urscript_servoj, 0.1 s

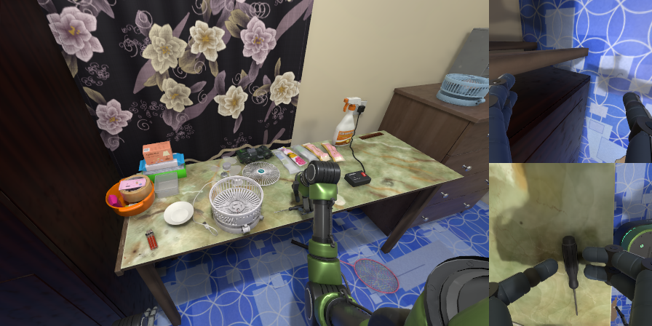R joints 21 23 112 12 -96 167, 570 -389 732, -1 0 -100, -100 4 1, 27, tips 0 -22 129, 12 21 130, -12 22 130. L joints -1 -15 105 0 -100 -1, 413 216 439, 50 -1 -87, -86 2 -50, 126, tips 0 75 145, 12 -74 147, -12 -74 147. Torso joints 335. Camera 116 -26 1354, 76 -23 -61, -29 -96 0
servoj([0.3748, 0.3942, 1.9502, 0.2103, -1.6752, 2.9063]) # right
rq_move(201) # right
set_thumb([0.000, -0.022, 0.129]) # right
set_index([0.012, 0.021, 0.130]) # right
set_middle([-0.012, 0.022, 0.130]) # right
servoj([-0.0142, -0.2653, 1.8397, -0.0050, -1.7452, -0.0108]) # left
rq_move(0) # left
set_thumb([0.000, 0.075, 0.145]) # left
set_index([0.012, -0.074, 0.147]) # left
set_middle([-0.012, -0.074, 0.147]) # left
set_torso([0.335])

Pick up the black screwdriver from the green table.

servoj([0.3749, 0.3717, 1.9400, 0.2091, -1.6405, 2.8992]) # right
set_middle([-0.012, 0.021, 0.131]) # right
